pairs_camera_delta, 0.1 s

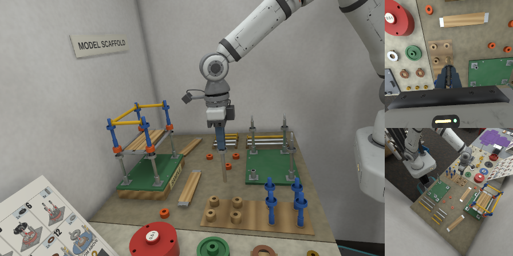R 86 46 680, 14 93 35, 24 -37 90, 11. Base. Camera 1317, -14 -93 -35

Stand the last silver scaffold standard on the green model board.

position x=+36 y=-24 z=+32 rotation rx=+0.2 ry=+0.1 rz=-0.2 grip=-11 | base forward=+0 left=+0 turn_left=+0.0
